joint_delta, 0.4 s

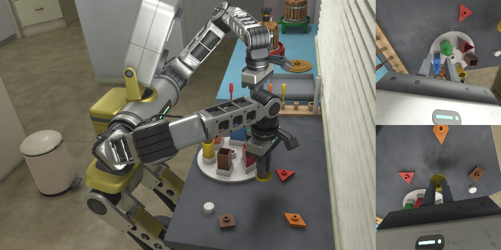R joints 128 28 -116 90 -58 85 -110, 458 -129 110, 0 -1 -100, -30 -95 0, 16. L joints 139 24 -111 92 133 -90 42, 400 84 193, 3 -1 -100, -30 -95 0, 32. Torso joints 221. Base. Camera 586 -871 765, -34 76 -55, 93 35 -10

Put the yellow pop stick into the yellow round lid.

R566490540597557507606492 L517616459495463440391500 B500500500
